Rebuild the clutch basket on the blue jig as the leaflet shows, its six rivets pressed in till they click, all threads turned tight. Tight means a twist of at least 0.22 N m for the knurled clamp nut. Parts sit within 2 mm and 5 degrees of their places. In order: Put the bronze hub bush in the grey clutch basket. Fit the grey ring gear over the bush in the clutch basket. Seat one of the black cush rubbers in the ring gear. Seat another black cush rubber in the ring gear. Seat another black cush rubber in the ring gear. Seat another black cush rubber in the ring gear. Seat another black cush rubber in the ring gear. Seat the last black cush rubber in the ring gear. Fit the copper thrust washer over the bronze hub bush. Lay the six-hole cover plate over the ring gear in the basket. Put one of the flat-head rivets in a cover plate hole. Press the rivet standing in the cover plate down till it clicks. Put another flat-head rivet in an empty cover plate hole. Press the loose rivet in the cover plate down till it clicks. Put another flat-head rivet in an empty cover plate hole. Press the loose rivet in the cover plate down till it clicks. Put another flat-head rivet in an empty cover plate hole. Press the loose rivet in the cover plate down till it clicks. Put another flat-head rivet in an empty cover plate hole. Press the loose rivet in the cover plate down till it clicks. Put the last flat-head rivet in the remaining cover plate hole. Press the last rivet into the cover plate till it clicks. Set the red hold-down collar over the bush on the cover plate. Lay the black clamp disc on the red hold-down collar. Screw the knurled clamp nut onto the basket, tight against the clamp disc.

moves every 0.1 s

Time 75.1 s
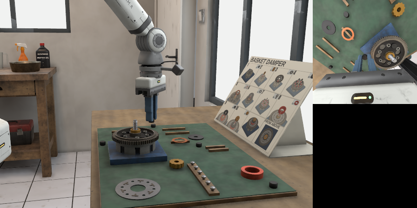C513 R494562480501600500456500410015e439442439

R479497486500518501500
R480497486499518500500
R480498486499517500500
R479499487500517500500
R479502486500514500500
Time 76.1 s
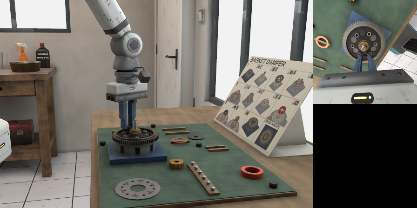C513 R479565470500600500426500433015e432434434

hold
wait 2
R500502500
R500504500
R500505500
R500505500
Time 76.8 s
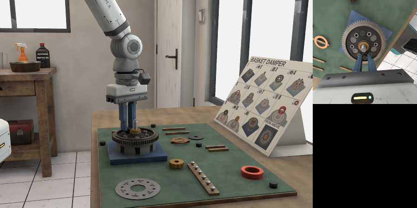C513 R479566470500600500426500433015e432435435

hold
hold
R500501500500500500510
R500501500500500500508
hold
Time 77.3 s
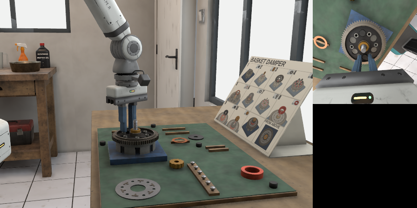C513 R479567470500600500426500433022e433435435

hold
R501500500
R500498500
R500495500500500500483
R500495500
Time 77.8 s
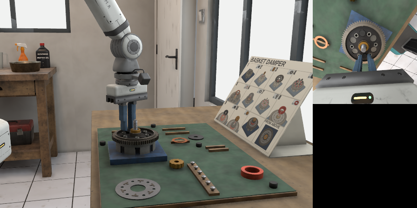C513 R479566470500600500426500433010e432435435

hold
R500503500
R500507500
hold
R500502500
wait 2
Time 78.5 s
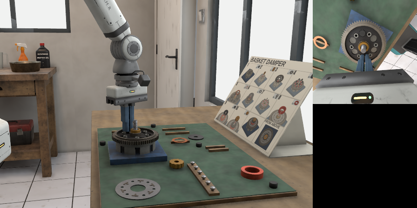C513 R479567470500600500426500433003e433435435

R499495500
R497489502500500500528
R490487506500499500500
R482489510500496500500
R479496513500490500500
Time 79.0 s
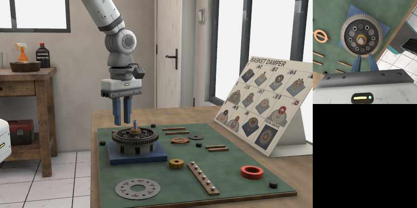C513 R474562473501600500429501430027e429433435

R479502513500484501500
R480506512500482501500
R480508512500481500500
R479509511500481500500
R480510511500482500500
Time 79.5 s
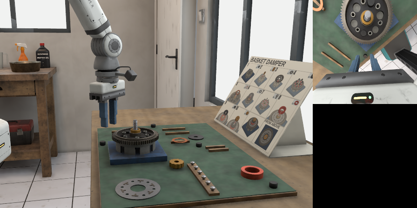C513 R463566479500600500456500410031e424433439

R483514510500485500500
R487517508500489500500
R493517505500494500500
R498515501
R500509500
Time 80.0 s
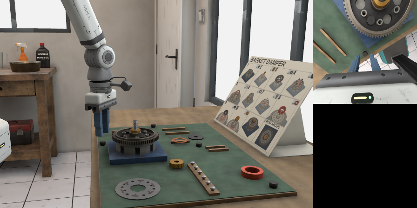C513 R458574482501600500468500405031e425436445

hold
hold
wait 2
R500505500
R500511500
R500514500
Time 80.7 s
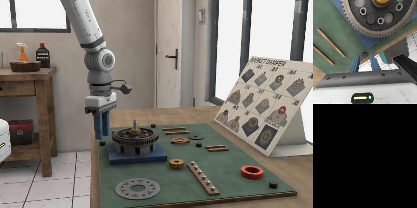C513 R458577482500600500468500405031e426438447

R500513500
R499508499
hold
hold
R500500500500499501469
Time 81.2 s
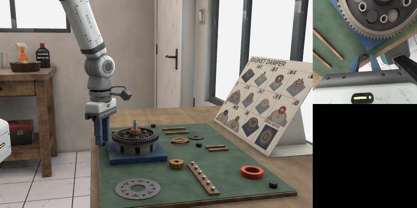C513 R458580481500600500468500405031e428440448

hold
R500500500500500500500
hold
hold
hold
hold
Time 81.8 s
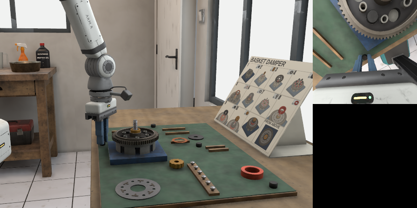C513 R458580482500600500469500405015e428440448

hold
R500494500
R501485500
R503472499
R506463497
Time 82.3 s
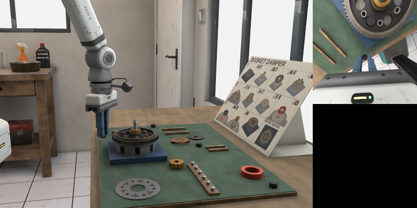C513 R459572481500600500469500405015e426437445

R514460493
R521462489500499500500
R526469487500492500500
R528476486500485500500
R530482486500482500500
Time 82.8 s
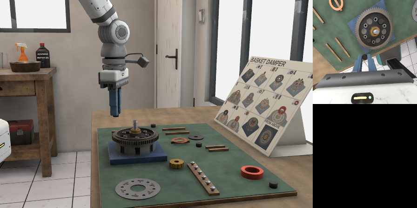C513 R471556475500600500483500401015e423429434

R532485485500481500500
R532487484500481500500
R532490484499481500500
R532499484499483500500
R531509485500486500500
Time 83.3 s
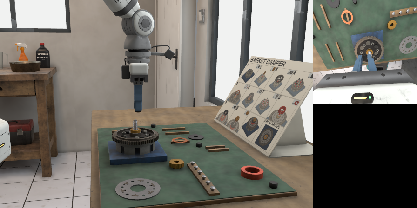C513 R488552467499600500516500401015e430431429

R523524489500492500500
R513533494
R505530498
R501520500500500499500
R500509500
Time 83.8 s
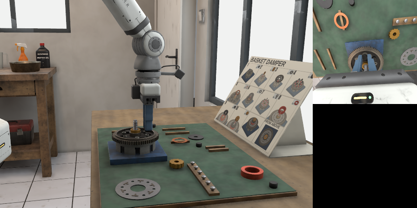C513 R493565465500600500521500402015e439438432

R499503500
hold
hold
hold
R500502500
R500504500
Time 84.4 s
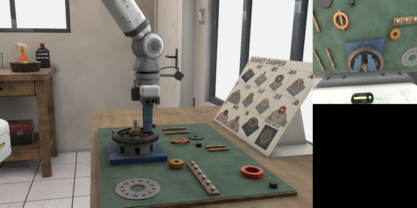C513 R493566465500600500521500402015e439439432

R500505500
R500504500
R500503500
R500501500
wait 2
R500501500500500500510
R500501500500500500507
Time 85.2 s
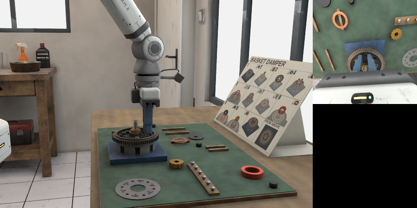C513 R493567465500600500521500402015e440439432

hold
hold
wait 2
R500499501
R500497501
R500495500500500500484
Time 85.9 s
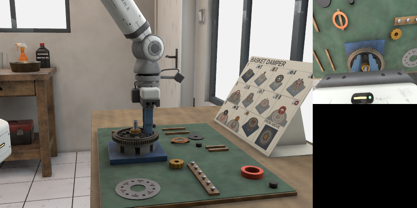C513 R493566465500600500521500402022e440439432

hold
R500500500
R500505500
R500507500
hold
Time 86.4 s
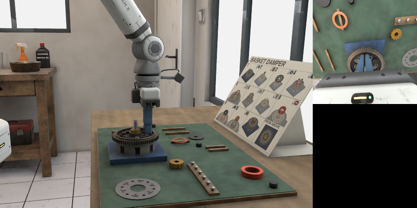C513 R493567465500600500521500402003e440439432

hold
R501496500
R505490502500500500528
R519487507
R533490513500501500500
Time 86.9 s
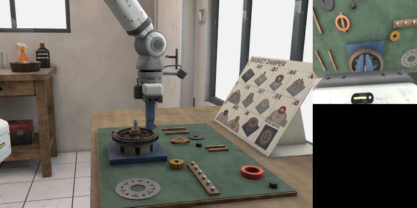C513 R497563466500600500521500402009e441440432

R545499517500503500500
R550506519500504500500
R551509519500504500500
R549511519500504499500
R544515517500503499500
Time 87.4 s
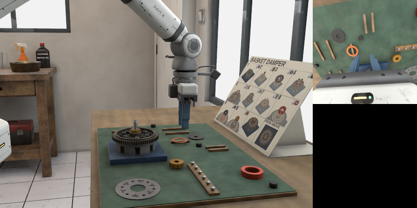C513 R519565475499600500515500401031e454457438

R535519513500503499500
R521519508
R507516503
R500509500
hold
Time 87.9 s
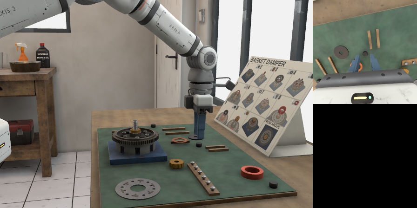C513 R531574480500600500512500401031e461470441

hold
hold
hold
R500505500
R500511500
R500514499
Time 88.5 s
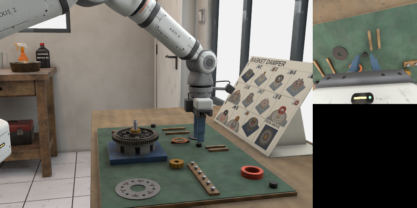C513 R532577480500600500512500401031e461471441

R500513499
R499508499
R500503500
hold
R500500500500500500469
hold
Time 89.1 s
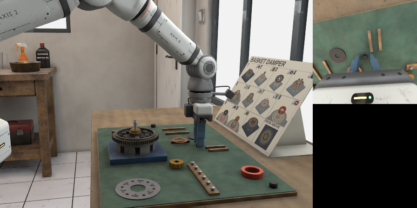C513 R532580480500600500512500401031e462473442

hold
hold
hold
hold
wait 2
R500494500
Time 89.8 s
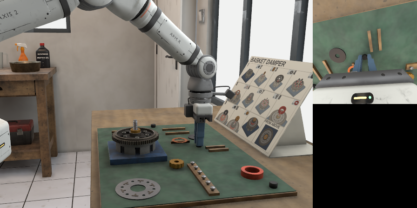C513 R532580480500600500512500401015e462473442

R499486500
R497475499
R492467497
R482464494
R471467491
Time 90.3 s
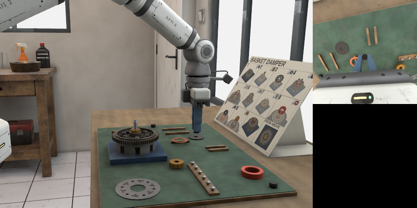C513 R528567479501600500512500401015e457462439

R462471488500499501500
R458475487500497501500
R456478486500497501500
R454479485500497501500
R453479485500497501500
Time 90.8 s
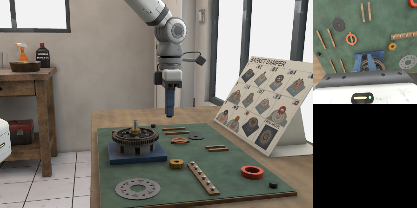C513 R506554471500600500516500401015e442441432

R452481485499497500500
R452486485499497500500
R454492486
R459507487500498501500
R467522489
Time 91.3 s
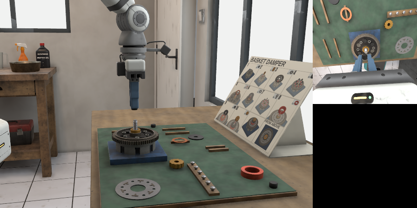C513 R482549463501600500520500402015e426427426

R479533493
R490536497
R497529499
R499518500
R500508500
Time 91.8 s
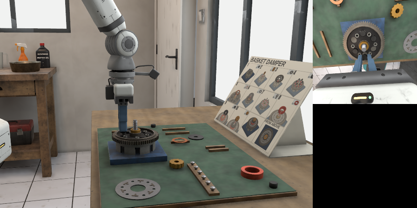C513 R476565461500600500521500402015e430431430

hold
hold
hold
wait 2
R500501500
R500503500
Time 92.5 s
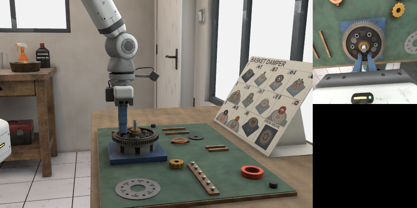C513 R476565461500600500521500402015e431432430

R500505500
R500505500
hold
hold
R500501500500500500510
R500501500500500500507
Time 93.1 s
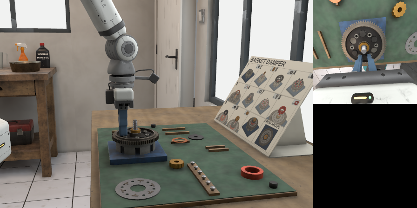C513 R476567461500600500521500402015e432433431

hold
hold
R500500500
R500498500
R499495500500500500484
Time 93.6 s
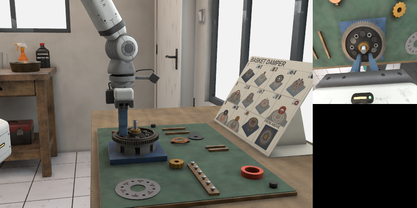C513 R476566461500600500521500402018e432433431

R499495500
R500498500
R501503500
R500507500
hold
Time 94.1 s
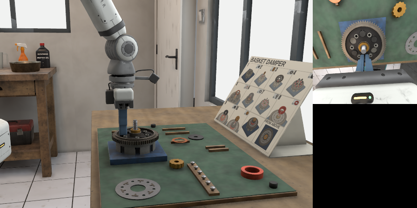C513 R476567461500600500521500402003e432433431

R500502500
hold
hold
R500496500
R500488501
R500474503
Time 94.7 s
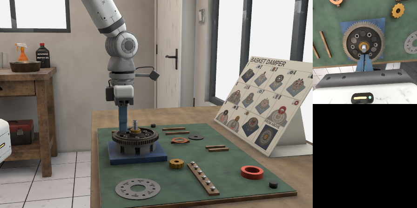C513 R476564462500600500521500402003e431432430

R502466508
R506470522
R511480536500499500528
R514493546500494501500
R514503550500489501500
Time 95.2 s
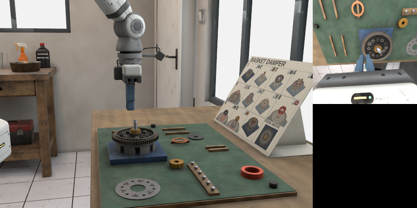C513 R480553475500600500524500403008e427431433

R514510551500487500500
R515513551500487499500
R515513551500487500500
R515513551501486500500
R515513551501486500500
